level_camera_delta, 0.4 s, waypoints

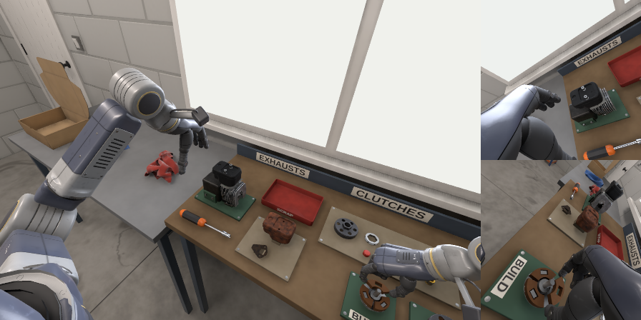R 329 563 241, 0 100 0, -85 0 53, 31, tips 15 15 124, 15 76 126, 6 44 69, -10 41 62, -22 39 56. L -122 349 471, 0 100 0, -34 0 -94, 96, tips 15 12 123, 21 -106 124, 4 -106 125, -13 -107 122, -28 -104 102. Base. Camera 1475, 0 61 79, 100 0 0

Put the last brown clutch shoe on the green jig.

R500502501503502501485t500504500i500496500m500500500r500500501l500500500 L500500500 B500500500
